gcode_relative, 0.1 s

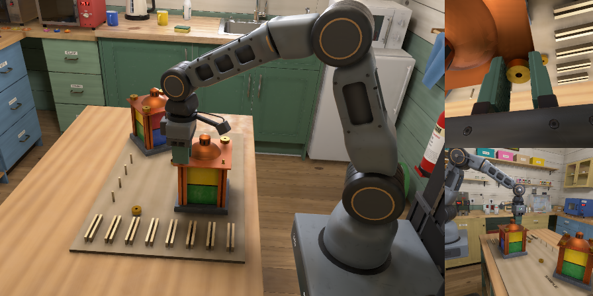R 465 -142 176, 0 0 -100, 6 100 0, 23. Base. Camera 363 598 649, 1 -86 -52, -100 -4 5

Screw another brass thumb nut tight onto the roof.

G91 G1 X0.0 Y0.0 Z0.0 A0.0 B0.0 C0.0 S38.4
